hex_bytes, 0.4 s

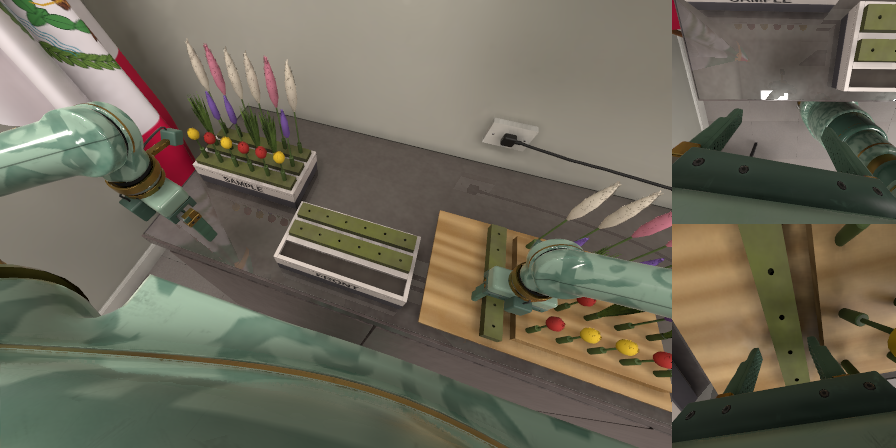R 352 605 152, 1 100 1, 94 0 -33, 64. L -284 437 264, 3 100 6, 85 0 -53, 110. Base. Camera 640, 0 86 50, 100 0 0

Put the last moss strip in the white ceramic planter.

7FB8048338008008006B9800800800800800800000800800800
